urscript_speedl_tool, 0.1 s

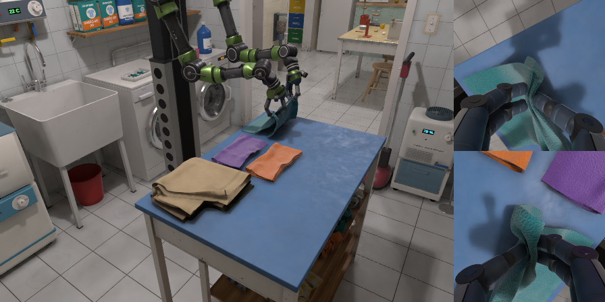R 208 663 1456, -3 100 0, -100 -3 3, 3, tips 0 -10 142, 12 10 144, -12 11 145. L 318 642 1610, -1 100 1, 41 1 -91, 3, tips 0 11 143, 12 -10 145, -12 -8 144. Base. Camera 1638, -2 51 86, 100 3 0

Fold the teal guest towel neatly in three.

speedl(in_tool([0.023, -0.039, 0.004, 0.04, -0.02, 0.04]), a=5) # right
rq_move(255) # right
set_thumb([0.000, 0.000, 0.000]) # right
set_index([0.000, 0.000, 0.000]) # right
set_middle([0.000, 0.000, 0.000]) # right
speedl(in_tool([0.021, 0.038, 0.003, 0.00, 0.00, 0.00]), a=5) # left
rq_move(255) # left
set_thumb([0.000, 0.000, 0.000]) # left
set_index([0.000, 0.000, 0.000]) # left
set_middle([0.000, 0.000, 0.000]) # left
set_base([0.000, 0.000, 0.00])
